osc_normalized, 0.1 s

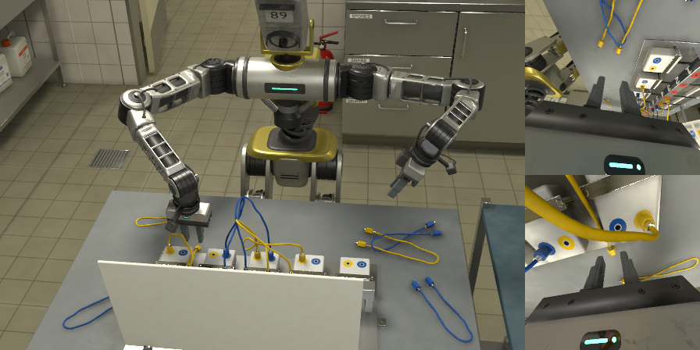R 468 -213 67, -17 0 -99, -4 -100 1, 28. L 379 319 204, -9 -47 -88, 98 -18 0, 28. Base. Camera 1820 221 1240, -81 -14 -57, -15 99 -4

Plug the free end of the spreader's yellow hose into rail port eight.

[0.000, 0.000, -0.008, 0.000, 0.000, 0.000, 0.48, 0.000, 0.000, 0.000, 0.000, 0.000, 0.000, 0.49, 0.000, 0.000, 0.000]
